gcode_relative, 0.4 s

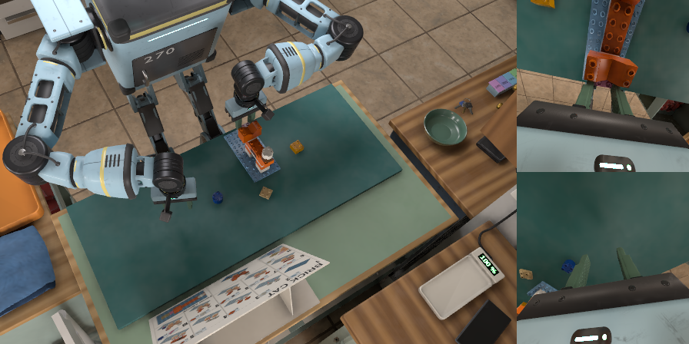R 480 -193 897, -1 1 -100, -40 -92 0, 49. L 343 95 915, -1 -2 -100, 2 -100 2, 31. Base. Camera 981 -294 2019, -38 27 -88, 51 86 4

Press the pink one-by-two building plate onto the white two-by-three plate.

T2 G91 G1 X4.0 Y-0.3 Z-5.7 A0.0 B0.0 C0.0 S18.6
